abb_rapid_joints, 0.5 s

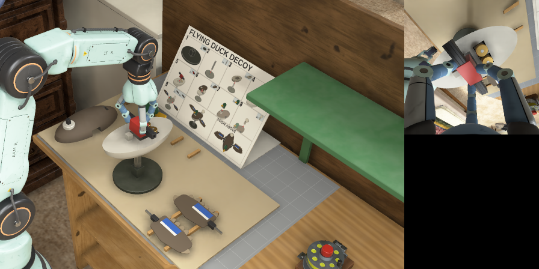R joints -2 -2 101 -1 69 64, 399 15 220, 0 0 -100, 48 -88 0, 41, tips 0 -35 146, 14 8 145, -29 17 146. Torso joints 151. Base. Camera -365 -949 1268, 54 52 -66, 72 -69 6
MoveAbsJ [-2.4,-1.8,101.5,-0.6,68.9,63.6], vmax, fine, tool0;
g_MoveTo 40.9;
Set_thumb [0.0,-35.2,145.7];
Set_index [14.2,8.4,145.3];
Set_middle [-29.0,17.1,146.0];
Set_torso [150.7];
Set_base [0.0,0.0,0.0];

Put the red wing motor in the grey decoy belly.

MoveAbsJ [-3.1,-0.9,101.9,-1.7,68.3,64.7], vmax, fine, tool0;
g_MoveTo 26.0;
Set_thumb [0.0,-9.7,135.3];
Set_index [-13.8,-7.6,125.3];
Set_middle [4.0,-0.9,128.0];
Set_base [0.0,0.2,0.0];
